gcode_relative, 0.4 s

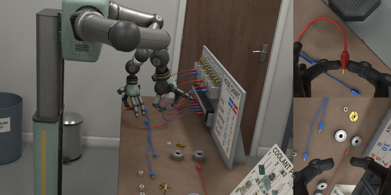R 433 -251 240, 28 15 -95, 82 49 31, 26, tips 0 -23 129, 23 101 131, 0 21 130, -23 103 129. L 282 141 63, 3 -2 -100, -64 77 -4, 7, tips 0 16 129, 23 -79 145, 0 -9 130, -23 -78 145. Base. Camera 236 -1722 818, 6 94 -34, 100 -3 9

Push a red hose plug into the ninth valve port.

T1 G91 G1 X0.0 Y0.0 Z0.0 A0.0 B0.0 C0.0 S25.5
T2 G91 G1 X-13.4 Y4.7 Z-42.8 A0.0 B-0.1 C0.6 S0.0
T2 M100 (thumb) 0.0 3.1 3.0
T2 M100 (middle) 0.0 -4.0 5.0
